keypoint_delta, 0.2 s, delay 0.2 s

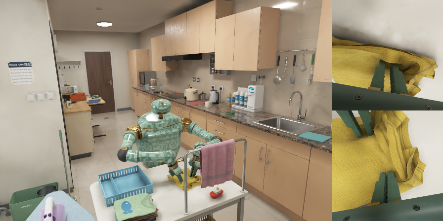R 79 793 1301, 39 91 10, 43 -8 -90, 3. L 161 801 1368, -29 95 -15, 44 -1 -90, 12. Base. Camera 824, -1 22 97, 100 3 0

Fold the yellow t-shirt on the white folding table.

R509501479498501506501500498 L499503499503499497499499505 B500500500
